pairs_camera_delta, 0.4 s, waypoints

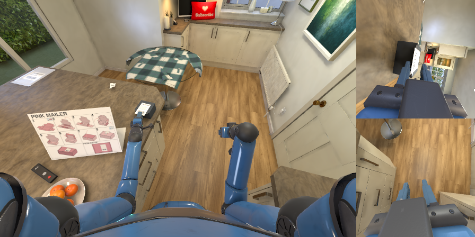R 251 76 691, 0 11 99, 100 0 0, 35. L -266 -21 893, -11 -61 79, 8 -79 -60, 29. Base. Head 0 52. Camera 1686, 0 -62 -78

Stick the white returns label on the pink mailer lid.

R: position x=+0 y=+0 z=+0 | L: position x=-2 y=-13 z=+12 rotation rx=-0.1 ry=+0.0 rz=+0.0 grip=+1
